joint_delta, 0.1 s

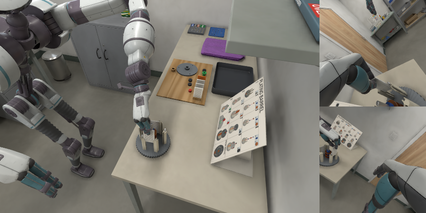R joints 26 66 36 129 72 -98 23, 515 -496 340, 0 0 -100, 100 0 0, 119, tips 21 -14 152, 30 130 154, 6 130 155. L joints 133 23 -118 104 63 -21 26, 731 -152 191, 31 -12 -94, -26 94 -20, 0, tips 21 -49 153, 25 -66 155, 9 -56 78. Torso joints 443. Base. Camera 915 -585 844, -20 65 -73, 96 27 -2

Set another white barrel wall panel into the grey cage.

R499499502500500499499500i500500500m500500500 L482506514507458484518500t507467486i507534483m500500500 B500500500
